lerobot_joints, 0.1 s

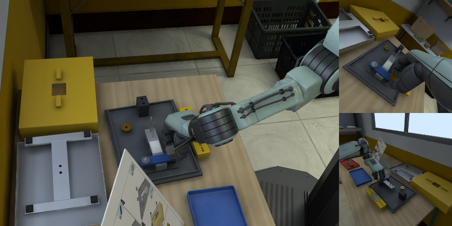R joints -46 14 82 -37 -102 97, 492 256 72, 0 1 -100, 55 -83 -1, 20, tips 19 36 148, 31 77 150, 8 75 149, -13 51 67. Torso joints 779. Base. Camera 444 924 951, 8 -67 -74, -98 -20 8
{"j1.pos": -46.4, "j2.pos": 13.8, "j3.pos": 81.7, "j4.pos": -36.5, "j5.pos": -101.8, "j6.pos": 97.1, "grip.pos": 17, "thumb_x.pos": 18.5, "thumb_y.pos": 36.5, "thumb_z.pos": 148.2, "index_x.pos": 30.5, "index_y.pos": 76.6, "index_z.pos": 149.7, "middle_x.pos": 7.8, "middle_y.pos": 74.6, "middle_z.pos": 148.9, "ring_x.pos": -13.4, "ring_y.pos": 51.4, "ring_z.pos": 67.0, "t1.pos": 778.9, "forward.pos": 0.0, "left.pos": 0.0, "turn_left.pos": 0.0}

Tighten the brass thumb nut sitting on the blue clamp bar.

{"j1.pos": -46.5, "j2.pos": 14.2, "j3.pos": 81.2, "j4.pos": -37.0, "j5.pos": -101.8, "j6.pos": 96.5, "grip.pos": 18, "thumb_x.pos": 18.5, "thumb_y.pos": 35.5, "thumb_z.pos": 148.2, "index_x.pos": 30.5, "index_y.pos": 77.6, "index_z.pos": 149.7, "middle_x.pos": 7.8, "middle_y.pos": 75.6, "middle_z.pos": 148.9, "ring_x.pos": -13.4, "ring_y.pos": 51.4, "ring_z.pos": 66.9, "t1.pos": 778.9, "forward.pos": 0.1, "left.pos": 0.0, "turn_left.pos": 0.0}
